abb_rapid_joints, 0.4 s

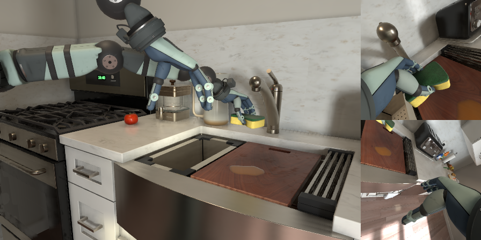R joints 140 17 64 103 66 -8 -5, 517 -62 481, 0 0 -100, 100 0 0, 81, tips 13 -10 103, 18 89 104, 3 90 105, -11 90 102. L joints 104 4 -19 31 -11 -19 51, 800 293 372, 37 -27 -89, -80 -57 -16, 40, tips 13 -10 105, 18 -62 106, 3 -62 106, -11 -63 103. Torso joints 750. Camera 449 -540 557, 14 97 -21, 99 -15 0
T_ROB_R: MoveAbsJ [140.4,16.7,64.3,102.6,66.1,-7.8,-5.4], vmax, fine, tool0;
T_ROB_R: g_MoveTo 80.6;
T_ROB_R: Set_thumb [12.5,-10.3,103.3];
T_ROB_R: Set_index [17.8,89.0,104.3];
T_ROB_R: Set_middle [3.3,89.6,105.3];
T_ROB_R: Set_ring [-10.5,89.9,102.2];
T_ROB_L: MoveAbsJ [103.6,4.4,-19.4,31.3,-11.1,-18.8,51.3], vmax, fine, tool0;
T_ROB_L: g_MoveTo 39.6;
T_ROB_L: Set_thumb [13.2,-10.0,105.1];
T_ROB_L: Set_index [17.8,-62.2,105.9];
T_ROB_L: Set_middle [3.2,-62.2,105.8];
T_ROB_L: Set_ring [-10.9,-62.8,102.9];
Set_torso [749.7];

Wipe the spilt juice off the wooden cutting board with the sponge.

T_ROB_R: MoveAbsJ [140.4,16.7,64.2,102.5,66.0,-7.8,-5.5], vmax, fine, tool0;
T_ROB_L: MoveAbsJ [103.2,4.8,-19.1,30.2,-11.5,-19.0,51.1], vmax, fine, tool0;
T_ROB_L: g_MoveTo 24.6;
T_ROB_L: Set_thumb [12.6,-18.9,103.7];
T_ROB_L: Set_index [17.8,-57.5,104.6];
T_ROB_L: Set_middle [3.3,-60.3,105.3];
T_ROB_L: Set_ring [-10.8,-60.5,102.6];
